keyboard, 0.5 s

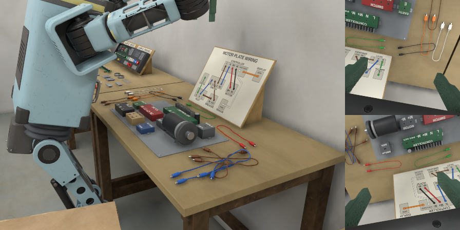R 112 78 1231, 0 100 0, -46 0 89, 110. L -49 102 1552, -1 100 0, -46 0 89, 110. Base. Camera 518, 0 35 94, 100 0 0

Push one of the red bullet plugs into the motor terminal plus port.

R> d36 r13 s49 i8 e24 l1 x60 L> a23 r1 w16 k4 q6 l5 x10
